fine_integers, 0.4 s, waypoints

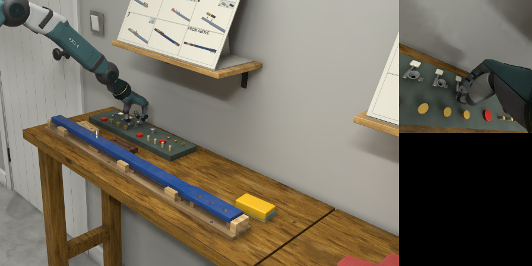R 117 712 906, -13 4 -99, 29 96 0, 15, tips 15 25 125, 16 68 126, 6 44 74. Base. Camera 1378 -247 1547, -64 66 -39, 70 71 5
11695,71181,90556,-4411,-29704,-285,1547,1492,2527,12450,1554,6795,12567,609,4353,7424,0,0,0

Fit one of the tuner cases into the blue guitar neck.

11757,71157,90512,-4424,-29706,-297,732,1492,3027,12451,1554,6195,12567,605,4357,7418,-13,0,-3
